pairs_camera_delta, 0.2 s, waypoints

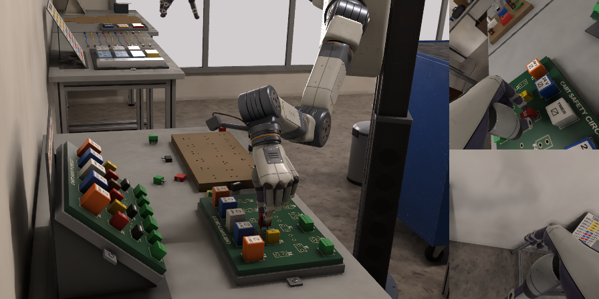R -152 -459 1888, -4 94 34, -99 -9 15, 96, tips 15 -12 123, 21 106 124, 4 106 125, -13 107 122, -28 104 102. L 80 130 1091, -3 94 33, -29 -32 90, 1, tips 16 -36 124, 17 -58 126, 7 -45 62, -10 -43 55, -22 -42 50. Base. Camera 554, 4 -94 -35

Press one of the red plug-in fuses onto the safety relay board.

R: position x=+0 y=+0 z=+0 | L: position x=+0 y=+5 z=+1 grip=-1 thumb thumb_x=+2 thumb_y=-13 thumb_z=-4 index index_x=+1 index_y=+13 index_z=-5 middle middle_x=+0 middle_y=+0 middle_z=+0 ring ring_x=+0 ring_y=+0 ring_z=+0 little little_x=+0 little_y=+0 little_z=+0 | base forward=+0 left=+0 turn_left=+0.0
